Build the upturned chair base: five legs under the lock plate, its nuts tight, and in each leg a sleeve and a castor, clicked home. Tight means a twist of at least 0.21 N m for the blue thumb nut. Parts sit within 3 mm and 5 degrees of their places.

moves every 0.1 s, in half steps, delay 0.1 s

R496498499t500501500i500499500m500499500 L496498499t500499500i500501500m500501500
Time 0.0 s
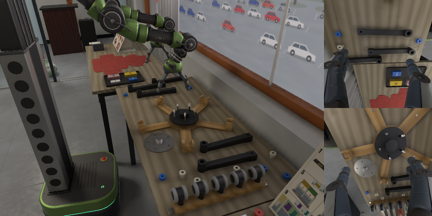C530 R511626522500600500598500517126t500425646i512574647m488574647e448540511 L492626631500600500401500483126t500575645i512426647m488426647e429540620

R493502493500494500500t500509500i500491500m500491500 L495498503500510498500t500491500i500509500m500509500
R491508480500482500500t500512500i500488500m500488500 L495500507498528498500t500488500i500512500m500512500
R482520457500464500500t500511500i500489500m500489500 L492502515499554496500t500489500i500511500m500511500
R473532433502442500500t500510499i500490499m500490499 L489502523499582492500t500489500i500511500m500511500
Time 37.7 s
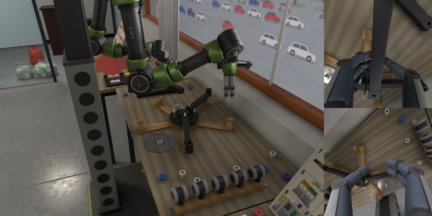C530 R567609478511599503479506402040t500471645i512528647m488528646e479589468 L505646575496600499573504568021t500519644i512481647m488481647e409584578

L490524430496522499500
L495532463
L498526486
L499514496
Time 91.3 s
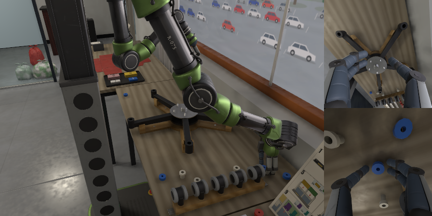C530 R601677436500600500504500400040t500471645i512528647m488528646e526580420 L534609573500600500598500478047t500532646i512469646m488468646e455589528

hold
Rt500504501i500495500m500495501
Rm500495501
Rt500504500i500495500m500495500
Rt500506500i500495500m500494500
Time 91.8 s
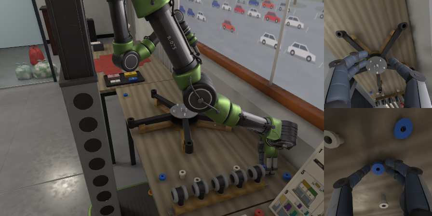C530 R601677436500600500504500400033t500474646i512524647m488525647e526580420 L534609573500600500598500478047t500532646i512469646m488468646e455589528

Rt500506500i500495500m500494500
Rt500505500i500495500m500494500
Rt500506500i500495500m500494500
Rt500501500i500494500m500499500
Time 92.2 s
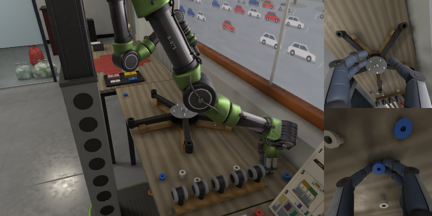C530 R601677436500600500504500400023t500480646i512519647m488519647e526580420 L534609573500600500598500478047t500532646i512469646m488468646e455589528

Rt500504499i500498499m500496499
Rt500509497i500495498m500492497
Rt500513495i500492497m500490496
Rt500510496i500493498m500491497
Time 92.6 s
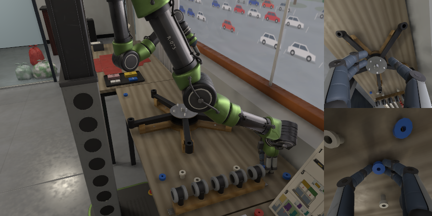C530 R601677436500600500504500400021t500481646i512518647m488518647e526580420 L534609573500600500598500478047t500532646i512469646m488468646e455589528

R498488500
R498470500
R498456500i500493497
R498448500
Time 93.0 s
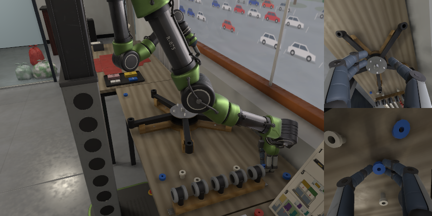C530 R601675436500600500504500400020t500481645i512518647m488519647e524581420 L534609573500600500598500478047t500532646i512469646m488468646e455589528

R500454500
R498472500
hold
R498496500
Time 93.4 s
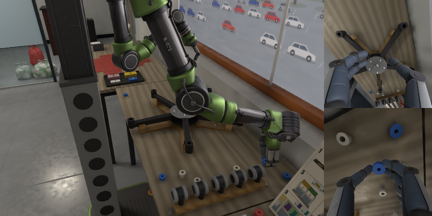C530 R601668436500600500504500400020t500481645i512518646m488519647e520583420 L534609573500600500598500478047t500532646i512469646m488468646e455589528

hold
hold
R487494516500492500500
R474488537500482500500
R451482570498468498500
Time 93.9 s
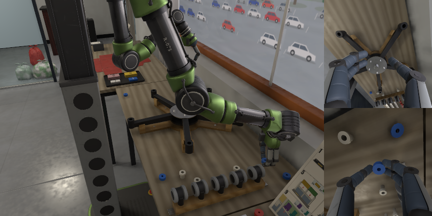C530 R600668437500600500506500400020t500481645i512518646m488519647e520583420 L534609573500600500598500478047t500532646i512469646m488468646e455589528

R433476595498454498500
R420470616500444498500
R413466627500440500500m500490497
R408466630500438500500t500511496i500492497m500489496
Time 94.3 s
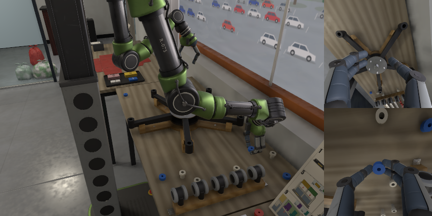C530 R589663454501600499533499406020t500481645i512518646m488519647e512585424 L534609573500600500598500478047t500532646i512469646m488468646e455589528

R408466632500438500500t500512496i500491497m500488496
R408464632500436502500t500512495
R408464632500436502500
R408466632500436502500
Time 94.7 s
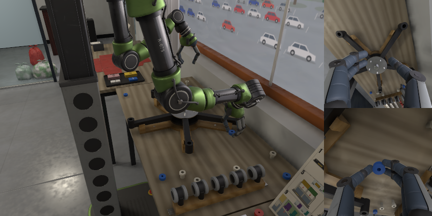C530 R573658477502600499565498424019t500482645i512517646m488518647e506586429 L534609573500600500598500478047t500532646i512469646m488468646e455589528

R409466634500436502500
R409468634500436502500
R409468634500438502500
R408470632500436502500
